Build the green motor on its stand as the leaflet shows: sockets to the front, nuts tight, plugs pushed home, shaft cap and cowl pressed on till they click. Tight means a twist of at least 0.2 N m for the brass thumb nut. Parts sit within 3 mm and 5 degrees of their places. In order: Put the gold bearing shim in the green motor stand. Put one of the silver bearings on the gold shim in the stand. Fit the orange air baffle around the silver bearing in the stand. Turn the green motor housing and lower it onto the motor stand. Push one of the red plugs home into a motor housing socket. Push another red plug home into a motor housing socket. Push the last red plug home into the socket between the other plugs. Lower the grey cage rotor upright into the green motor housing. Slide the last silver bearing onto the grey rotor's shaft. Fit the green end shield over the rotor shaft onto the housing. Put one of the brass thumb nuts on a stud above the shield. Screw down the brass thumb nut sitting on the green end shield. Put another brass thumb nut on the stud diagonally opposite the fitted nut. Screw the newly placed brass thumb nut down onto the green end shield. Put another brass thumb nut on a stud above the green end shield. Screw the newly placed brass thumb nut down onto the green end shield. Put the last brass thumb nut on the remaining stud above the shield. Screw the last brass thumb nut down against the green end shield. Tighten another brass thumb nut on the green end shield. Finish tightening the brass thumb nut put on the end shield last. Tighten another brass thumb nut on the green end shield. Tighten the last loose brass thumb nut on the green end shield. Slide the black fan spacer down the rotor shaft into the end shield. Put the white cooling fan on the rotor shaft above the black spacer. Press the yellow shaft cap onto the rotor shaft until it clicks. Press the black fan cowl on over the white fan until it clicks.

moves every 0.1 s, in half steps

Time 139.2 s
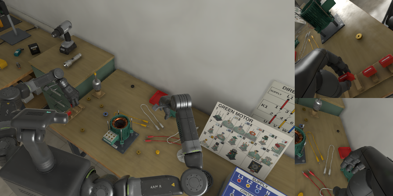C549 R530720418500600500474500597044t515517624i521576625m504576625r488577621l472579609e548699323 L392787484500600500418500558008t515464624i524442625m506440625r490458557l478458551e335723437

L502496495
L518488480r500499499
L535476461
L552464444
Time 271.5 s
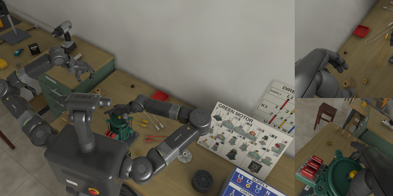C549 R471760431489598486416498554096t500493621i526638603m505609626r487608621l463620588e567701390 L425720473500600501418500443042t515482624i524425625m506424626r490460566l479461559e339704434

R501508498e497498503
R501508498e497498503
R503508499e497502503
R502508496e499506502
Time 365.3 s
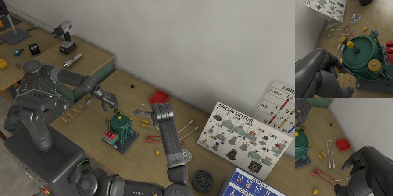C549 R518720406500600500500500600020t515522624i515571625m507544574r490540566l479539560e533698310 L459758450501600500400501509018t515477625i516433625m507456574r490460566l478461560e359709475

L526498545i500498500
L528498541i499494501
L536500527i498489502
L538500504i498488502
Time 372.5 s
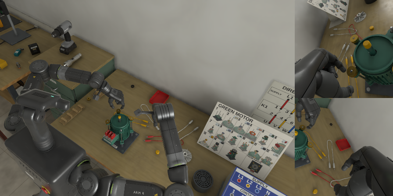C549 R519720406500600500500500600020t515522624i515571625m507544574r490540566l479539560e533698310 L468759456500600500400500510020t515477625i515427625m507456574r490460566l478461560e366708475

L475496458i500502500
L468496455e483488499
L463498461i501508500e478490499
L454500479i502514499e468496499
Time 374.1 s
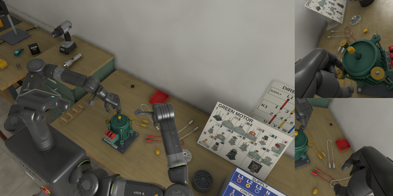C549 R519720406500600500500500600020t515522624i515571625m507544574r490540566l479539560e533698310 L462758447501600500400501509021t515477625i515426625m507456574r490460566l478461560e363706475

L467500509i501512499
L498500530i501504500
L520498542i500499500
L528498545i500497500
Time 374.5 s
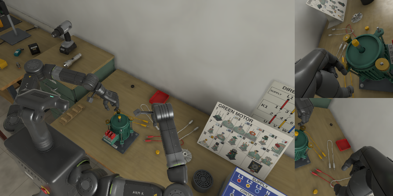C549 R518720406500600500500500600020t515522624i515571625m507544574r490540566l479539560e533698310 L461758453500600500400500509015t515477625i517438624m507456574r490460566l478461560e361707475

L520500538i498492501
L512498521i498488502
hold
Li500499500
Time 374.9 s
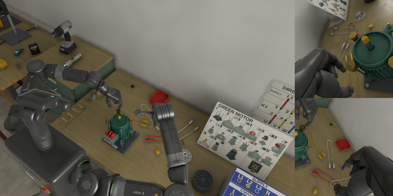C549 R519720406500600500500500600020t515522624i515571625m507544574r490540566l479539560e533698310 L464759457500600500400500509020t515477625i515428625m507456574r490460566l478461560e363708475

Li500501500
L505498498
L526498496i500501500
L531498485
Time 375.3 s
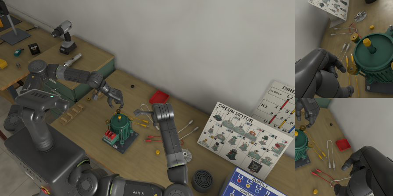C549 R518720406500600500500500600020t515522624i515571625m507544574r490540566l479539560e533698310 L467758457501600500400501509020t515477625i515429625m507456574r490460566l478461560e365708475

L521498468e525488498
L507498466
L501498478
L496498494
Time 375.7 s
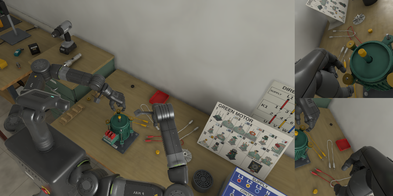C549 R518720406500600500500500600020t515522624i515571625m507544574r490540566l479539560e533698310 L469758452500600500400500509020t515477625i515429625m507456574r490460566l478461560e369706475

hold
hold
L498498499
L498494499t500502499i500498500
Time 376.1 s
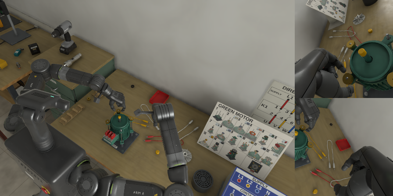C549 R519720406500600500500500600020t515522624i515571625m507544574r490540566l479539560e533698310 L469758452500600500400500509020t515477625i515429625m507456574r490460566l478461560e369707475

L498472499
L495448502500498500500t500502500i500499500
L480444515500488500500
L465458533500476500500
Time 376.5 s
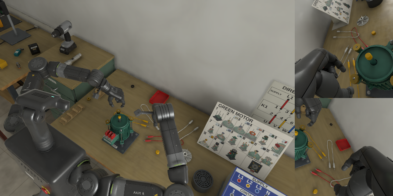C549 R519720406500600500500500600020t515522624i515571625m507544574r490540566l479539560e533698310 L467750454500600500400500504023t515479625i515427625m507456574r490460566l478461560e368703474

L451490550500468500500
L443518558500464500500e439502499
L440536559500464500500e440508497
L443540558500462500500
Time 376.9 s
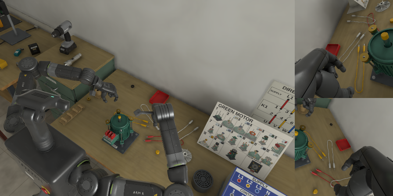C549 R518720406500600500500500600020t515522624i515571625m507544574r490540566l479539560e533698310 L456754466501600500402501478023t515479625i515427625m507456574r490460566l478461560e355703474

L447542555500462500500
L447544555500462500500
L444546556502464501500
L445546554502464501500
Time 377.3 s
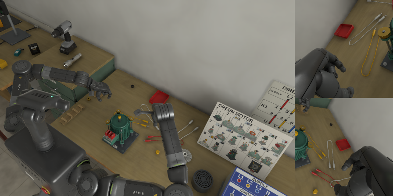C549 R518720406500600500500500600020t515522624i515571625m507544574r490540566l479539560e533698310 L445763477501600500412501453023t515479625i515427625m507456574r490460566l478461560e345708473

L447546555500462500500e462514492
L447544555500462500500e467514491
L447544555500464500500
L445548554499464502500
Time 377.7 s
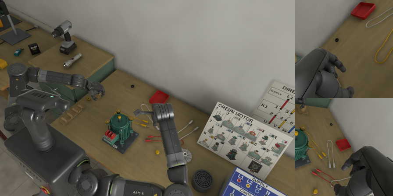C549 R518720406500600500500500600020t515522624i515571625m507544574r490540566l479539560e533698310 L434773489501600500428500431023t515479625i515427625m507456574r490460566l478461560e338712471

L446544557499462502500
L447544555502462501500
L447544555502462501500
L447544555502462501500
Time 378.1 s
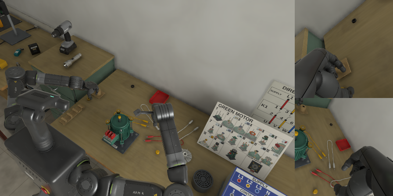C549 R518720406500600500500500600020t515522624i515571625m507544574r490540566l479539560e533698310 L423783501500600500449500414023t515479625i515427625m507456574r490460566l478461560e333717469

L447544555500464500500e491512496
L450542552500466500500e495510498
L458534545500470500500e498510499
L468526532500478500500
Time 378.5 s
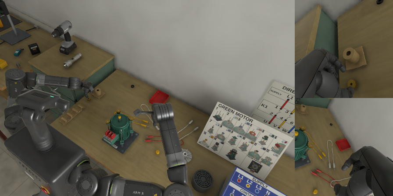C549 R518720406500600500500500600020t515522624i515571625m507544574r490540566l479539560e533698310 L413792511500600499470499404023t515479625i515427625m507456574r490460566l478461560e332719469

L482512516502488501500
hold
hold
L501498498500500500500
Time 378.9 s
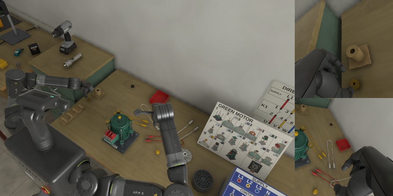C549 R518720406500600500500500600020t515522624i515571625m507544574r490540566l479539560e533698310 L411793512500600500474500403023t515479625i515427625m507456574r490460566l478461560e332720468

L501502498
L497522497
L496542494
L496552494
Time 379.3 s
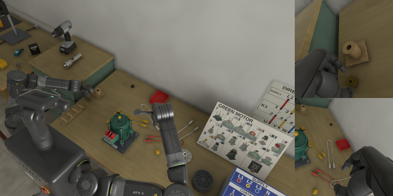C549 R518720406500600500500500600020t515522624i515571625m507544574r490540566l479539560e533698310 L411799511500600500474500403023t515479625i515427625m507456574r490460566l478461560e332722469

L499546497
L499526497
L498508499
hold
hold
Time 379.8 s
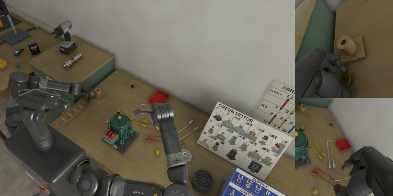C549 R518720406500600500500500600020t515522624i515571625m507544574r490540566l479539560e533698310 L411804511500600500474500403023t515479625i515427625m507456574r490460566l478461560e333725469

hold
L498498499
hold
L498498499
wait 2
Lt500494500i500504500
hold
Lt500494500i500504500
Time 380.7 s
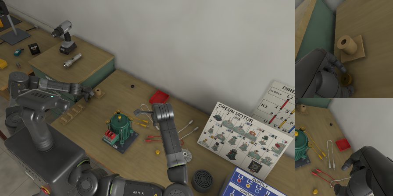C549 R518720406500600500500500600020t515522624i515571625m507544574r490540566l479539560e533698310 L411804511500600500474500403017t515475625i515430625m507456574r490460566l478461560e333725469

Lt500495500i500504500
Lt500495500i500504500
Lt500495500i500504500
Lt500497500i500505500
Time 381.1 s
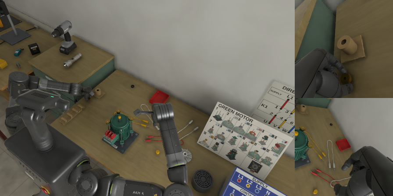C549 R518720406500600500500500600020t515522624i515571625m507544574r490540566l479539560e533698310 L411804511500600500474500403011t515471625i515434626m507456574r490460566l478461560e333725469

Lt500496498i500503499
Lt500492497i501507498m500500497r500500497l501500498
hold
Lt500492498i501507498m500500497r500500497l501500497
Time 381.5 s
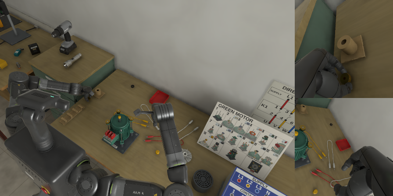C549 R518720406500600500500500600020t515522624i515571625m507544574r490540566l479539560e533698310 L411804511500600500474500403010t515470624i515434625m507456571r490460564l479461558e333725469

Lm500500497r500500497l501500497
Lt501494499i501506499m500500497r500500497
Lt500496499i500504499m500500497l500499498
Lt501496499r500499498
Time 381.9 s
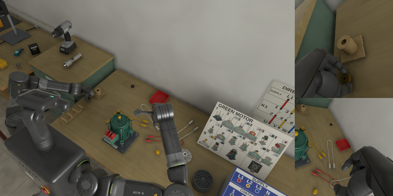C549 R518720406500600500500500600020t515522624i515571625m507544574r490540566l479539560e533698310 L411804511500600500474500403010t515470624i515434625m507456568r490460561l479460555e333725469

hold
Lr500499500
L500498500
hold
hold
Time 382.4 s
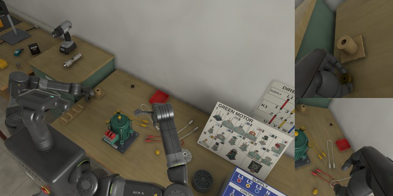C549 R518720406500600500500500600020t515522624i515571625m507544574r490540566l479539560e533698310 L411804511500600500474500403010t515470624i515435625m507456567r490459560l479460554e333725469

L501498498
hold
L501494498
L498472499
L502444496e490474498
L511424481500506500500e488468497
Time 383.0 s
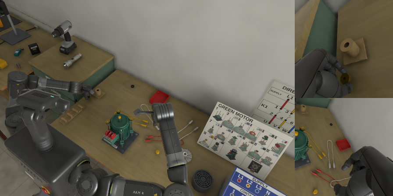C549 R518720407500600500500500600020t515522624i515571625m507544574r490540566l479539560e533698310 L411799511500600500474500403010t515470624i515434625m507456567r490459560l479460554e332723469

L526418461500514500500e488468497
L537426442500518500500e500476500
L547432431500520500500e509476504
L550442424500520500500e516480507
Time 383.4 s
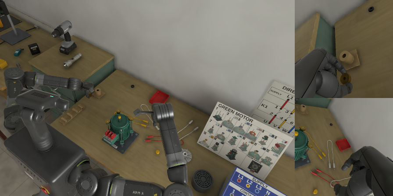C549 R518720406500600500500500600020t515522624i515571625m507544574r490540566l479539560e533698310 L418783501500600500463500407010t515470624i515434625m507456567r490459560l479460554e332717469

L553446421500520500500e524480511
L554448419500520500500e532480512
L553452421499520502500e540478514
L553452421499520502500e546476514
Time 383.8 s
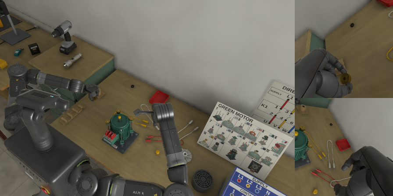C549 R518720406500600500500500600020t515522624i515571625m507544574r490540566l479539560e533698310 L430773484500600501450500413010t515470624i515434625m507456567r490459560l479460554e339713471

L553452421500520500500e549476513
L552450418498520499500e557474510
L552450420498520499500t499495499m499500501e560468508
L552452420500520500500
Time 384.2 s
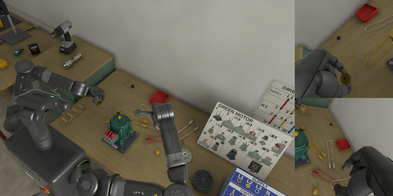C549 R518720406500600500500500600020t515522624i515571625m507544574r490540566l479539560e533698310 L441763468500600500438500422010t515470624i515434625m507456568r490459560l479460554e350707473

L553452421500522500500
L552454420500520500500
L553450421500520500500
L553450421498520499500e573460489
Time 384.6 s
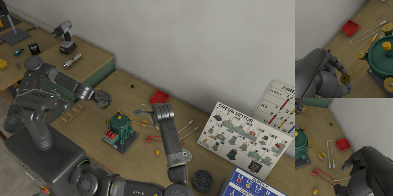C549 R518720406500600500500500600020t515522624i515571625m507544574r490540566l479539560e533698310 L453753451500600501427500432010t514470624i515434625m506456568r490459560l479460554e365701474

L552452420498520499500
L552454420500520500500
L552456420500520500500
L552462418500520500500
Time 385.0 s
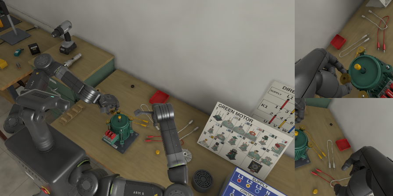C549 R519720406500600500500500600020t515522624i515571625m507544574r490540566l479539560e533698310 L464744435500600501418500443010t514470624i515434625m506456568r490459560l479460554e381693470

L552478418499520497500e575478470
L546510427499520497500
L538540440500518500500t501496499i501505499
L519558467500512500500
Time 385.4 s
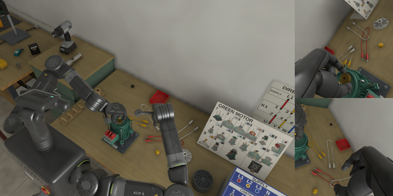C549 R519720406500600500500500600020t515522624i515571625m507544574r490540566l479539560e533698310 L475745419499600501411500455010t514470624i515434625m506456568r490459560l479460554e396692465

L505554489499506497500
L498532499499504497500
L496510500
L496498498500500500500
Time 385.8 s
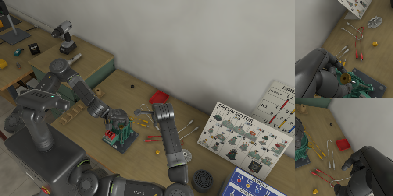C549 R518720407500600500500500600020t515522624i515571625m507544574r490540566l479539560e533698310 L476753418500600500409500458010t515470624i515434625m506456568r490459560l479460554e398697465

hold
hold
L497498501
hold
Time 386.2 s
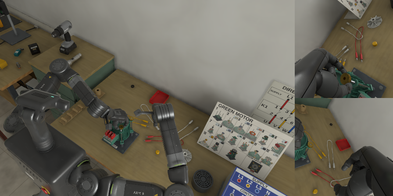C549 R519720406500600500500500600020t515522624i515571625m507544574r490540566l479539560e533698310 L476753418500600500409500458010t515470624i515434625m506456568r490459560l479460554e398697465

L497498503
L497498503
hold
L496498500
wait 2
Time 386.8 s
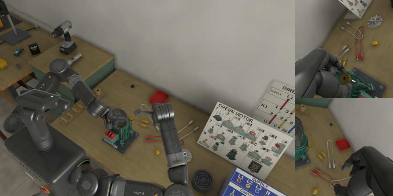C549 R519720406500600500500500600020t515522624i515571625m507544574r490540566l479539560e533698310 L476753418500600500409500458010t515470624i515434625m506456568r490459560l479460554e398697466

L496500498
L497502497
L495506496
L496508498
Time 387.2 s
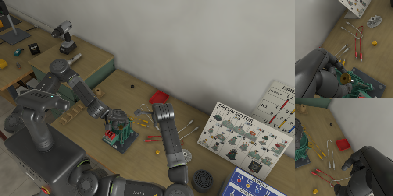C549 R519720406500600500500500600020t515522624i515571625m507544574r490540566l479539560e533698310 L475754418500600500409500458010t515470624i515434625m506456568r490459560l479460554e398698465

L496510498
L498508499t502495499
L498508499
L497510501
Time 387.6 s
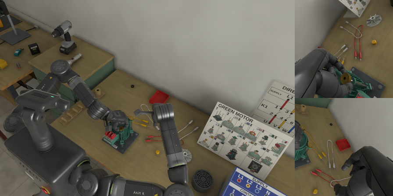C549 R519720406500600500500500600020t515522624i515571625m507544574r490540566l479539560e533698310 L475756418500600500409500458010t516470624i515434625m506456568r490459560l479460554e399699466

L496510500
L496510498
L498508499
L498508499
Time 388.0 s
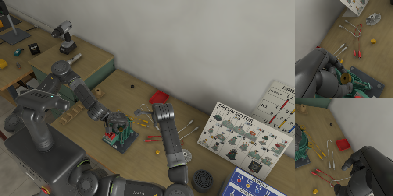C549 R518720406500600500500500600020t515522624i515571625m507544574r490540566l479539560e533698310 L475759418500600500409500458010t516470624i515435625m506456568r490459560l479460554e399701466

L497506501
L498498499
L497496501
Lt499495499
hold
